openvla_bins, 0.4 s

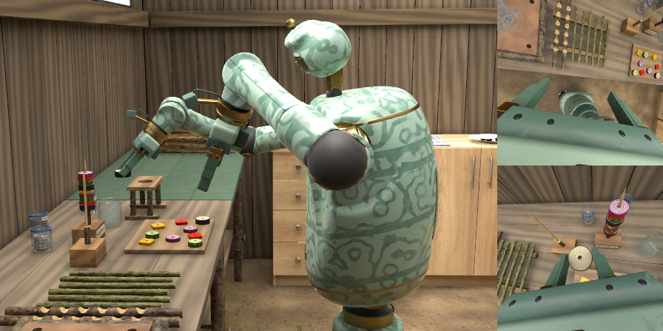R -348 13 1804, -65 76 -3, -26 -18 95, 43. L -75 12 1283, -34 84 43, 15 -40 90, 110. Base. Camera 586, -1 -98 -19

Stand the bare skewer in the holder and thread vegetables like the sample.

106 109 70 128 118 125 93 128 128 128 128 128 128 255 128 128 128
